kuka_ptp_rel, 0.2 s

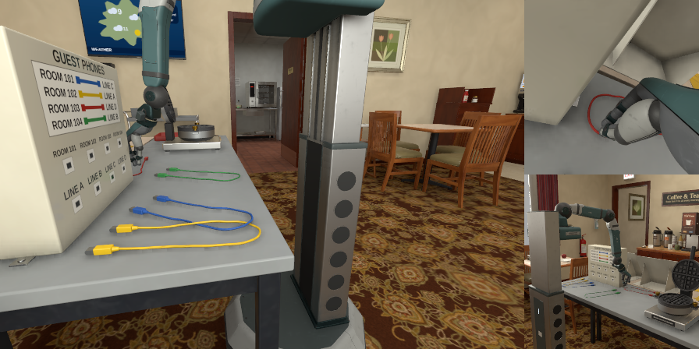R joints 18 88 85 -23 8, 550 -137 827, -9 11 -99, 91 -40 -13, 0, tips 14 41 124, 17 52 126, 6 43 70. Torso joints 937. Base. Camera 296 763 1023, -20 -94 -28, -98 21 0

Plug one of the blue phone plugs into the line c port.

PTP_REL {A1 0.00, A2 0.18, A3 -0.21, A4 0.03, A5 0.00}
SET_middle({middle_x 0.0, middle_y 0.0, middle_z -1.5})
